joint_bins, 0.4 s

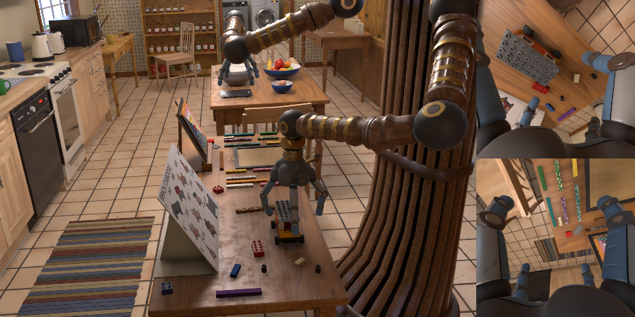R joints 29 66 79 95 -66 -102 -129, 259 -852 1074, 0 0 -100, 98 18 0, 195, tips 0 -110 179, 109 0 179, 0 109 179, -109 0 179. L joints 48 65 -113 114 58 -82 46, 524 131 891, 0 0 -100, -89 47 0, 128, tips 0 79 179, 146 0 157, 0 -69 179, -144 0 160. Torso joints 483. Base. Camera 1150 1199 1598, -36 -85 -39, -91 41 -4

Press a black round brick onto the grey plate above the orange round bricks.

128 128 128 128 128 128 128 255 128 128 128 128 128 128 128 128 128 128 128 128 134 132 125 129 129 132 113 127 128 119 128 128 128 128 128 139 128 128 128 128 128 128 128 128
